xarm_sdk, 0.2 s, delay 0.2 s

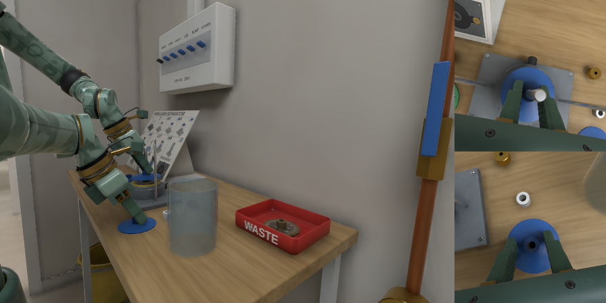R 334 -157 25, 53 0 -85, 0 -100 0, 37. L 414 3 89, 52 -1 -85, 0 -100 1, 22. Base. Camera 177 -655 240, 63 77 -14, 78 -63 3
right.set_servo_cartesian([334.3, -156.9, 25.4, -179.8, -32.0, 0.0])
right.set_gripper_position(290)
left.set_servo_cartesian([414.0, 2.8, 89.3, 179.5, -31.6, 0.3])
left.set_gripper_position(168)
base.move(0.0, 0.0, 0.0)

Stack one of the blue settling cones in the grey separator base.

right.set_servo_cartesian([334.2, -156.6, 26.0, -179.7, -32.0, 0.0])
right.set_gripper_position(4)
left.set_servo_cartesian([414.4, 3.0, 90.4, 179.6, -31.6, 0.3])
left.set_gripper_position(292)
base.move(0.0, -0.1, 0.0)
